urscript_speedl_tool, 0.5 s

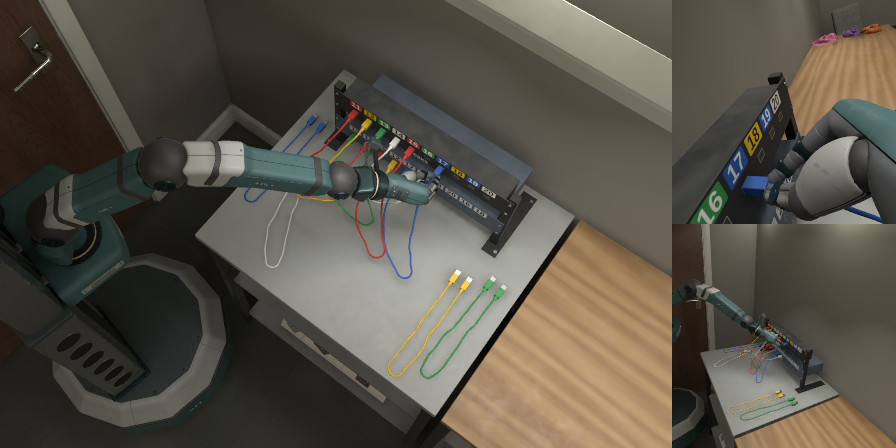R 195 1469 724, 56 55 62, 74 0 -67, 0, tips 13 40 124, 16 55 126, 6 45 63. Base. Camera 2480, -1 92 38, 100 1 0

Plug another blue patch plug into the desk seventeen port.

speedl(in_tool([-0.015, 0.013, -0.021, -0.01, 0.00, 0.01]), a=5)
rq_move(255)
set_thumb([-0.005, -0.045, 0.015])
set_index([-0.008, 0.047, 0.018])
set_middle([0.000, 0.000, 0.011])
set_base([0.001, 0.000, 0.008])
